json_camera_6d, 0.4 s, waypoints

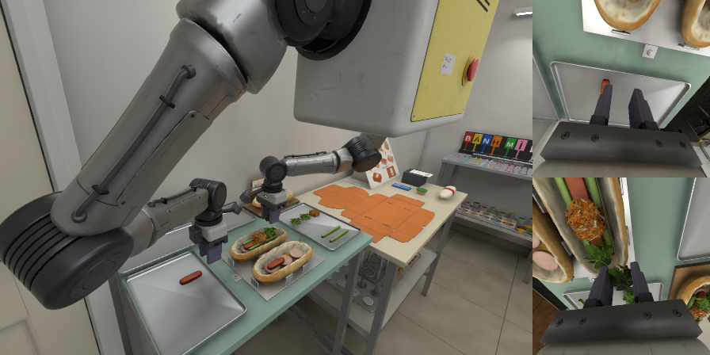R 14 135 859, -4 93 35, -67 -29 68, 29. L -149 202 663, -4 93 36, 66 29 -69, 28. Camera 514, 4 -93 -35
{"right": {"position": [0.014, 0.135, 0.859], "rotation": [-0.741, 0.209, -0.638, -0.671, -0.289, 0.683], "gripper": 0.029}, "left": {"position": [-0.149, 0.202, 0.663], "rotation": [0.748, -0.210, 0.630, 0.663, 0.289, -0.691], "gripper": 0.028}}

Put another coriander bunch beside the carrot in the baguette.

{"right": {"position": [-0.039, 0.163, 0.784], "rotation": [-0.741, 0.209, -0.639, -0.671, -0.290, 0.683], "gripper": 0.027}, "left": {"position": [-0.196, 0.212, 0.658], "rotation": [0.748, -0.209, 0.630, 0.663, 0.291, -0.690], "gripper": 0.028}}
